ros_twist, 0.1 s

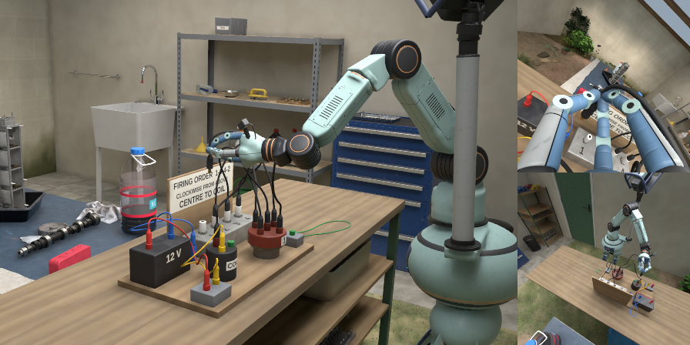R 539 434 1199, 99 10 -9, 11 -99 9, 0, tips 0 -14 147, 6 1 149, -4 1 148. Base. Camera -264 1644 1491, 47 -85 -24, -87 -49 3

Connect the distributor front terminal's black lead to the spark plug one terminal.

twist: {linear: {x: 0.010, y: -0.077, z: 0.000}, angular: {x: 0.00, y: 0.00, z: 0.00}}
gripper: {position: 0.059}
thumb: {thumb_x: 0.000, thumb_y: 0.000, thumb_z: 0.000}
index: {index_x: 0.000, index_y: 0.000, index_z: 0.000}
middle: {middle_x: 0.000, middle_y: 0.000, middle_z: 0.000}
cmd_vel: {linear: {x: -0.007, y: 0.073}, angular: {z: 0.01}}
